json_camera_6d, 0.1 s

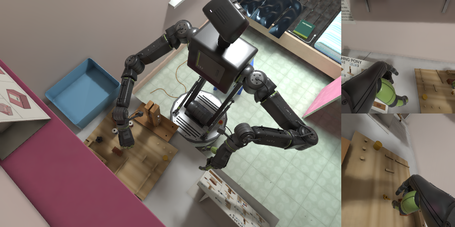R -238 171 1218, -20 43 88, 38 87 -33, 7, tips 15 31 124, 16 62 125, 6 44 74, -10 40 66, -21 39 59. L 143 201 947, -57 18 80, 21 -91 35, 43, tips 15 -7 124, 16 -87 125, 6 -44 74, -10 -40 66, -21 -39 59. Base. Camera 1261, 1 -36 -93
{"right": {"position": [-0.238, 0.171, 1.218], "rotation": [0.904, -0.264, 0.335, 0.376, 0.865, -0.332], "gripper": 0.007, "thumb": [0.015, 0.031, 0.124], "index": [0.016, 0.062, 0.125], "middle": [0.006, 0.044, 0.074], "ring": [-0.010, 0.040, 0.066], "little": [-0.021, 0.039, 0.059]}, "left": {"position": [0.143, 0.201, 0.947], "rotation": [-0.792, -0.371, -0.484, 0.212, -0.912, 0.351], "gripper": 0.043, "thumb": [0.015, -0.007, 0.124], "index": [0.016, -0.087, 0.125], "middle": [0.006, -0.044, 0.074], "ring": [-0.010, -0.040, 0.066], "little": [-0.021, -0.039, 0.059]}, "base": [0.000, 0.000, 0.000]}

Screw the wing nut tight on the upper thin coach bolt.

{"right": {"position": [-0.238, 0.169, 1.219], "rotation": [0.905, -0.264, 0.334, 0.375, 0.865, -0.332], "gripper": 0.007, "thumb": [0.015, 0.031, 0.125], "index": [0.016, 0.063, 0.126], "middle": [0.006, 0.044, 0.074], "ring": [-0.010, 0.040, 0.066], "little": [-0.021, 0.039, 0.059]}, "left": {"position": [0.143, 0.201, 0.947], "rotation": [-0.793, -0.371, -0.484, 0.212, -0.912, 0.352], "gripper": 0.043, "thumb": [0.015, -0.007, 0.124], "index": [0.015, -0.087, 0.126], "middle": [0.006, -0.044, 0.073], "ring": [-0.010, -0.040, 0.066], "little": [-0.021, -0.039, 0.059]}, "base": [0.000, 0.000, 0.000]}
